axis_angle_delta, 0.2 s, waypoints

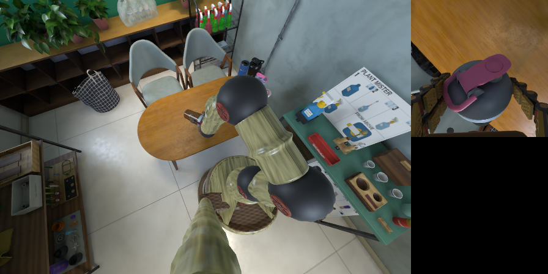R 489 155 186, 62 5 -78, -72 44 -54, 95. Camera 30 187 1057, 36 -4 -93, -11 -99 0

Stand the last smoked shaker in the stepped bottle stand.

position: 3.0 -4.5 1.2; rotation: -0.93 -0.17 0.32 9.6; gripper: 8.6
